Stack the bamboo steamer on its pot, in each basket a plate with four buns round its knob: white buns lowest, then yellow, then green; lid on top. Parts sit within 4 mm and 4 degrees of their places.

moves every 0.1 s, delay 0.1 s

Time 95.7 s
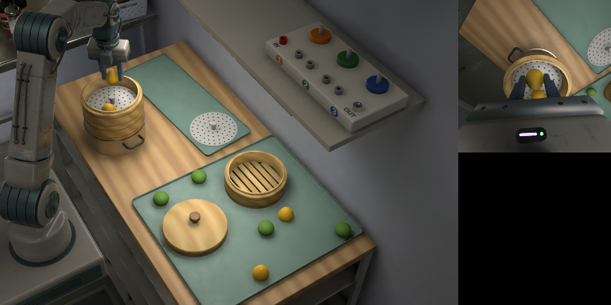C547 R423809607500600500600500492037e405711530

R502531500
R501530500
R500520500
R500510499
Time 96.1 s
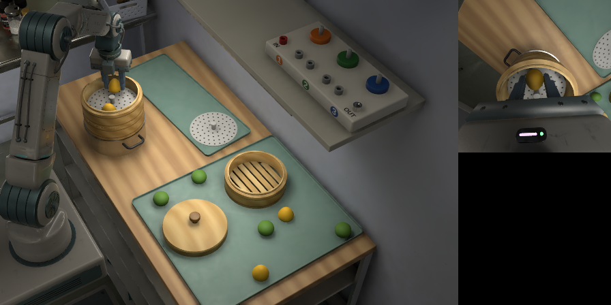C547 R424820607500600500600500492037e406715534

R500503499500500500516
hold
hold
hold
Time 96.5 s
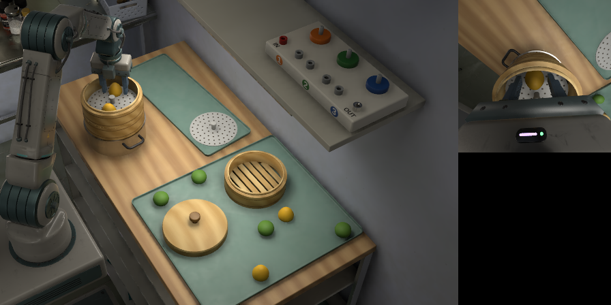C547 R424822607500600500600500492053e407715535

R500499500
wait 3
R500484500
R503467498
R513460490
